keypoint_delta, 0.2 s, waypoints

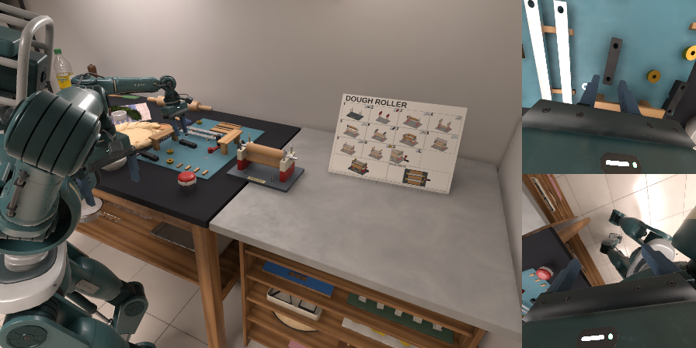R -345 440 653, 0 100 -1, -55 0 -83, 110. L -345 606 1334, 17 98 -12, -56 0 -83, 34. Base. Camera 1573, 0 52 85, 100 0 0

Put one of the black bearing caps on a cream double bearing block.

R500500500 L500527500500500500500500500 B500500500
